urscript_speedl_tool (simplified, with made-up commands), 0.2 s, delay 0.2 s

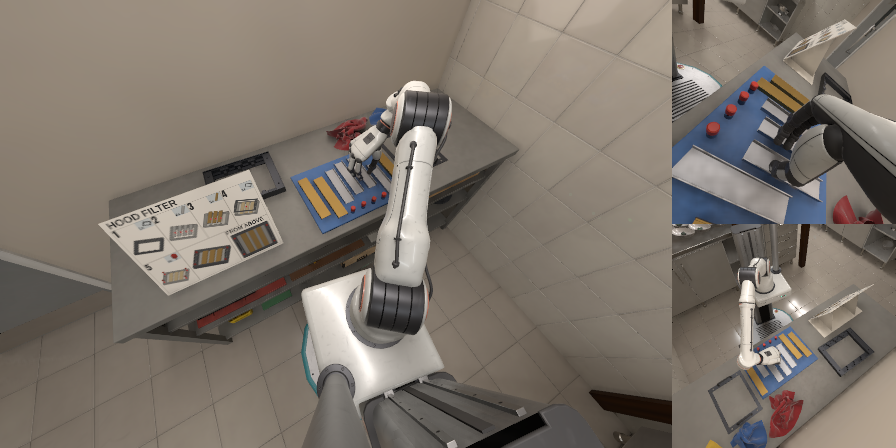R 119 734 676, 0 100 1, -88 0 -47, 30, tips 22 35 177, 34 85 179, 9 87 178, -14 57 94, -30 56 84. Base. Camera 1640, 0 87 50, 100 0 0

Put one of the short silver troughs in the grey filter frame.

speedl(in_tool([0.001, -0.001, 0.055, 0.00, 0.00, -0.04]), a=5)
rq_move(236)
set_thumb([0.000, 0.004, -0.005])
set_index([-0.002, -0.009, -0.005])
set_middle([0.000, -0.010, -0.005])
set_ring([0.000, 0.000, 0.000])
set_little([0.000, 0.000, 0.000])
set_base([0.000, 0.000, 0.00])
